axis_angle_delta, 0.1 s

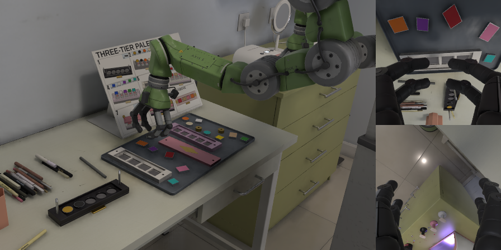R 436 -259 183, 0 0 -100, 60 80 0, 126, tips 18 -74 147, 18 74 147, -18 74 147, -18 -74 147. L 447 370 94, -3 19 -98, -99 -14 0, 26, tips 18 21 130, 18 -21 130, -18 -21 131, -18 21 131. Base. Camera -502 1012 695, 69 -57 -44, -61 -79 6

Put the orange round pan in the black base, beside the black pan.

right rotation: 0.95 -0.33 0.01 0.1
left position: 1.9 -5.4 -0.2; rotation: -0.98 -0.19 0.00 1.1; gripper: 2.5; thumb: 0.0 0.0 0.0; index: 0.0 0.0 0.0; middle: 0.0 0.0 0.0; ring: 0.0 -0.1 -0.1
base: 0.0 0.0 0.0
